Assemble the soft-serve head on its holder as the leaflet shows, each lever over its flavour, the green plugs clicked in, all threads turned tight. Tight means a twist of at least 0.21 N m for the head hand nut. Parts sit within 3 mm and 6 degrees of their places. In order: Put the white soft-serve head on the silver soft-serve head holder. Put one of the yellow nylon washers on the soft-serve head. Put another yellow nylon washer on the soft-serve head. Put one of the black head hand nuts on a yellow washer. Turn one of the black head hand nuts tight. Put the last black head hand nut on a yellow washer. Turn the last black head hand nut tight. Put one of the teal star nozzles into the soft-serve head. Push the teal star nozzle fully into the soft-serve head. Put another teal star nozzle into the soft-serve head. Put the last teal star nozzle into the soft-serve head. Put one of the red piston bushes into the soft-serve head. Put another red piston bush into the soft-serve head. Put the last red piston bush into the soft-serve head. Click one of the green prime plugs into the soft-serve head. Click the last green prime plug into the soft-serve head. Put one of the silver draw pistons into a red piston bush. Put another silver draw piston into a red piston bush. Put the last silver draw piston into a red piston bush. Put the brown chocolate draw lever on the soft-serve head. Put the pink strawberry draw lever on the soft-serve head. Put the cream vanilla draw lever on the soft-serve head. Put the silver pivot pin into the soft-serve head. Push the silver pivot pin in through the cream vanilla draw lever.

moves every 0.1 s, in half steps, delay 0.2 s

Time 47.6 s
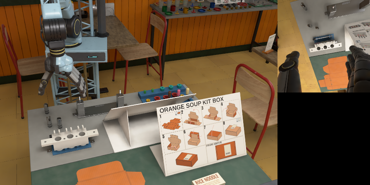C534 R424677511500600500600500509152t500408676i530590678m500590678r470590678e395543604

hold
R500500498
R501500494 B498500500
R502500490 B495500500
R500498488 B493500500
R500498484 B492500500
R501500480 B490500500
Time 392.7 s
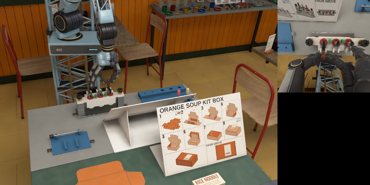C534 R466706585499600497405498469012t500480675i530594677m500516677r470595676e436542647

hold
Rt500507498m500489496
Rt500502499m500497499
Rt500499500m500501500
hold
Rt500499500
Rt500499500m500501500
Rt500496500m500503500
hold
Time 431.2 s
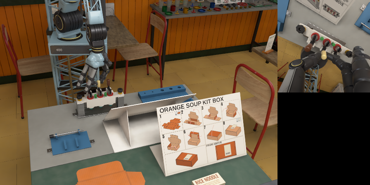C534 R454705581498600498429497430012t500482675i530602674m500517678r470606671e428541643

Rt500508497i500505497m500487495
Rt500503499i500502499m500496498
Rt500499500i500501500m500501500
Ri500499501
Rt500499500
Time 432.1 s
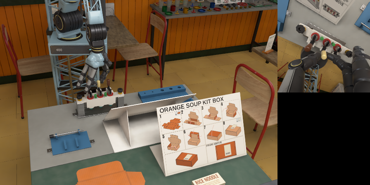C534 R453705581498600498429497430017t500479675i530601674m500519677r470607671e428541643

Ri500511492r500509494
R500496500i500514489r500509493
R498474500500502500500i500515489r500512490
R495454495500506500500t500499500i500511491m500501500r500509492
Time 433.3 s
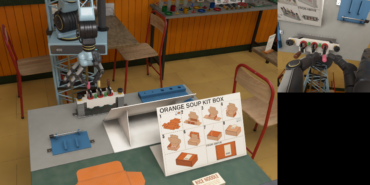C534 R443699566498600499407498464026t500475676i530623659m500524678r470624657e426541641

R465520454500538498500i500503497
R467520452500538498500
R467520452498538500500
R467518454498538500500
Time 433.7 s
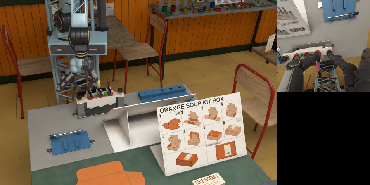C534 R436703556499600499400499492026t500475676i530622659m500524678r470624657e429545632

R467518454498538500500
R465518452500538500500
R467520454500536500500
R467520454498536500500
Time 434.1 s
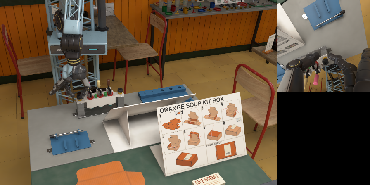C534 R428707546499600499402499521026t500475676i530622659m500524678r470624657e432550623

R465520454498538500500
R465518454500538500500
R467518452500538500500
R467520452498538500500
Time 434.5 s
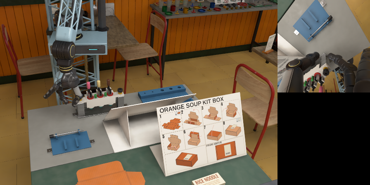C534 R421712536499600500412499548026t500475676i530622659m500524678r470624657e434557614

R467520454498538498500
R465518454500538498500
R465518454500538500500
R467520454500538500500
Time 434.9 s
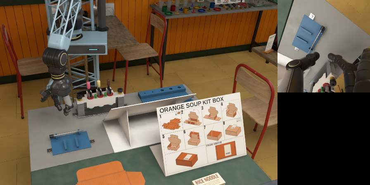C534 R414716526500600500430500571026t500475676i530622659m500524678r470624657e435564605

R467522454500536500500
R465526454498536500500
R467542454498536500500
R472556461500532500500
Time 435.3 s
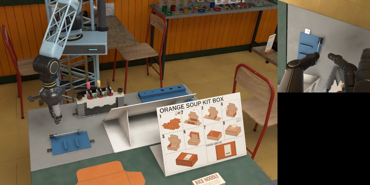C534 R407721516500600500452500588026t500474676i530622659m500524678r470624657e436572595

R483558477500520500500
R493546491
R498524498
R500510500
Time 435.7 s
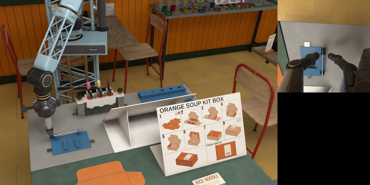C534 R403732510500600501467499594026t500474676i530622659m500524678r470624657e436582586

R500504502
R500502502
hold
hold
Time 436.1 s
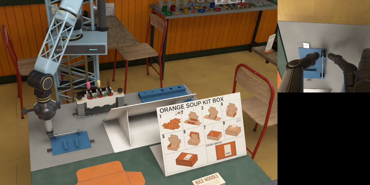C534 R403734510500600500466500594026t500474676i530622659m500524678r470624657e436583586

hold
R504506501
R506514499
R506522499
R504524499
R502524500
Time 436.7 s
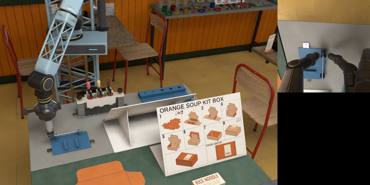C534 R404736510500600500466500594026t500474676i530622659m500524678r470624657e437585585

R500524500
R500516500
R500506500
hold
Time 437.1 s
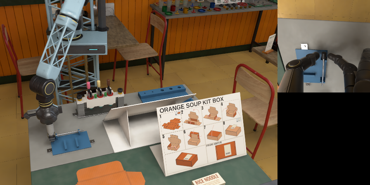C534 R404741510500600500467500594026t500474676i530622659m500524678r470624657e437587583

Rt500501500i500503498m500499500
Rt500504500m500496500
hold
Rt500504500m500496500
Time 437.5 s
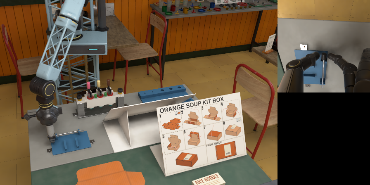C534 R404741510500600500466500594025t500475676i530623658m500523678r470624657e437587583

Rt500504500m500496500
Rt500504500m500496500
Rt500504500m500496500
Rt500504500m500496500
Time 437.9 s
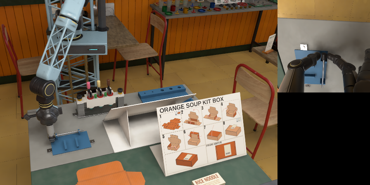C534 R404741510500600500466500594015t500480675i530624657m500518678r470624657e437587583

Rt500503499i500499501m500494498
Rt500511496i500494505m500482492r500494505
Rt500518491i500493506m500470484r500493506
Rt500521490i500492506m500468483r500492506
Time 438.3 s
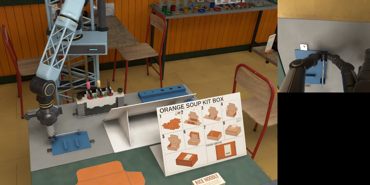C534 R404741510500600500466500594011t500482676i530624657m500516678r470624657e437587583

R500496500t500521490i500492506m500468483r500492506
R500478502t500520491i500492506r500492506
R499458506i500492505r500492505
R497436520i500492505r500492505
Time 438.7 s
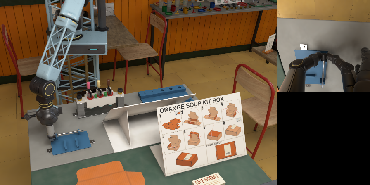C534 R404741510500600500466500594008t500484674i530614665m500515677r470614665e437586583

R492424539i500492505r500492505
R490432563i500492505r500492505
R489446581i500492505r500492505
R488456589502500498500i500492504r500493503
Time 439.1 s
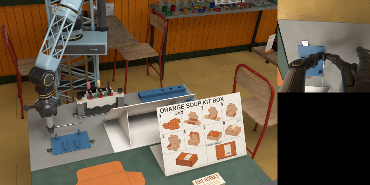C534 R403727516500600499466501594008t500484674i530605671m500515677r470605671e436574594

R488458591
R486458591
R486458591i500498501r500498501
R488464593
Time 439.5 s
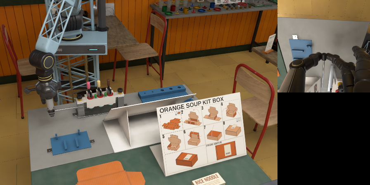C534 R400717535501600499466501594008t500484674i530596676m500515677r470596675e432560608

R486476591502500498500
R490508575
R491540555
R496548528
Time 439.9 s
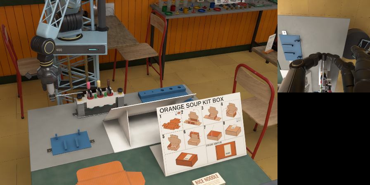C534 R398711555502600499466502594008t500484674i530595676m500515677r470595676e428551620

R498538510
R500522502
R500510502
R500502500
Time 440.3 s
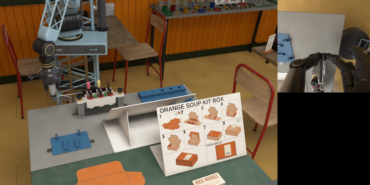C534 R397720560502600500466501594008t500484674i530595677m500515677r470595676e427553615

hold
hold
hold
hold
hold
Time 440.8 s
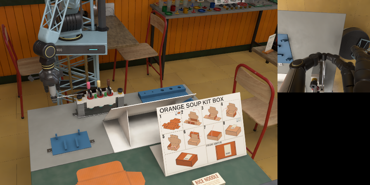C534 R397720560502600500467500594008t500484674i530595677m500515677r470595676e427554615

hold
R500502500
R504502501
R508502501
R510500504
R511500506
R512500504
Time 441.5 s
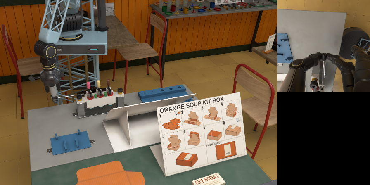C534 R398721560502600500467500594008t500484674i530595677m500515677r470595676e428554615

R512500504
R512498504
R509498505
R509500505
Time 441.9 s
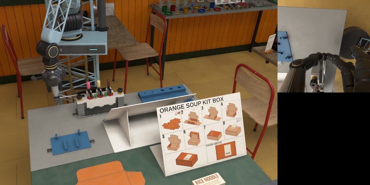C534 R401721561502600500466500594008t500484674i530595677m500515677r470595676e429553616

R510500504
R512500502
R512500504
R512500504
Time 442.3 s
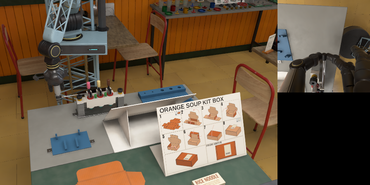C534 R403721562502600500467501594008t500484674i530595677m500515677r470595676e430553617

R512500504
R510500504
R510500504
R510498504
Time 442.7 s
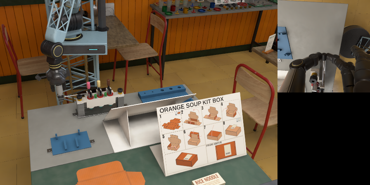C534 R405721563502600500466501594008t500484674i530595677m500515677r470595676e431553618

R511498506
R511500506
R512500504
R510500504
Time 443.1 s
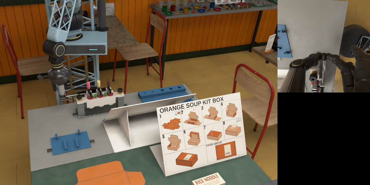C534 R408721564502600500467501594008t500484674i530595677m500515677r470595676e432553619

R510500504
R512500504
R512500504
R512500504
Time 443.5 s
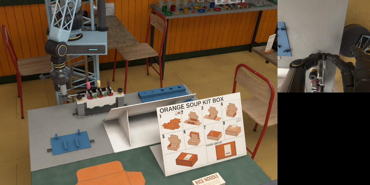C534 R410721565502600500467501594008t500484674i530595677m500515677r470595676e433552620

R510498504
R510498504
R510500504
R512500504
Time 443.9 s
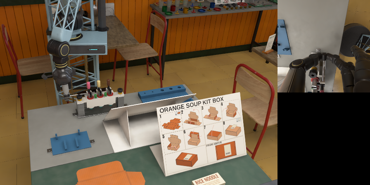C534 R412721566502600500467501594008t500484674i530595677m500515677r470595676e434552621

R512500504
R512498504
R510500504
R510500504
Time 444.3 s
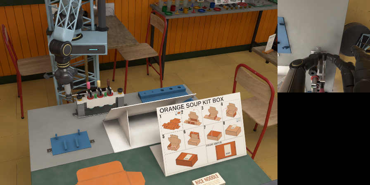C534 R415721566502600500467501594008t500484674i530595677m500515677r470595676e435552622

R512500504
R512498504
R511500506
R509500505
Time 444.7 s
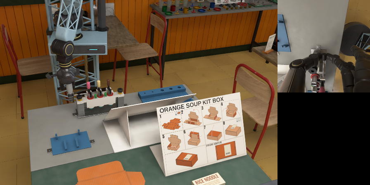C534 R417721567502600500466501594008t500484674i530595677m500515677r470595676e436552623

R510500504
R508498503
hold
R502500500
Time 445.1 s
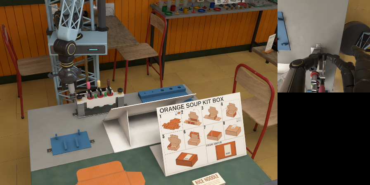C534 R419721568502600500467501594008t500484674i530595677m500515677r470595676e437552624

hold
hold
hold
Rt500510496m500483493
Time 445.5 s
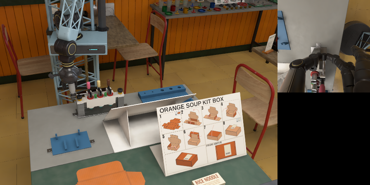C534 R419721568502600500467501594008t500484674i530595677m500515677r470595676e437552624

Rt500499500m500499500
Rm500501500
hold
Rt500500499m500500499
Rt500499500
